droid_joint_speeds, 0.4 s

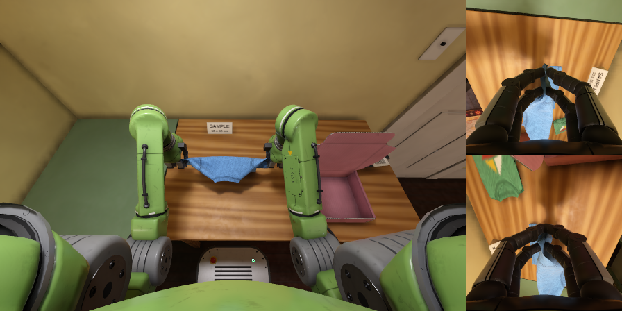R joints -10 -40 88 79 112 154 -57, 437 -148 197, 22 -1 -98, -98 0 -22, 0, tips 18 -5 147, 18 4 147, -18 4 147, -18 -11 146. L joints 0 -42 89 80 64 -153 -115, 437 194 198, 21 0 -98, 98 0 21, 0, tips 19 10 147, 18 -6 147, -18 -7 147, -18 8 147. Torso joints 715. Base. Head 0 57. Camera 102 0 748, 54 0 -84, 0 -100 0

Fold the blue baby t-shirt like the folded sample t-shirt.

[-0.02, -0.30, -0.14, 0.26, 0.04, -0.01, 0.05, 1.00, 0.000, 0.000, 0.000, 0.000, 0.000, 0.000, 0.000, 0.000, 0.000, 0.000, 0.000, 0.000, -0.02, -0.32, -0.12, 0.25, -0.04, 0.05, -0.02, 1.00, 0.000, 0.000, 0.000, 0.000, 0.000, 0.000, 0.000, 0.000, 0.000, 0.000, 0.000, 0.000, 0.000, 0.000, 0.000, 0.000, 0.00, 0.00]
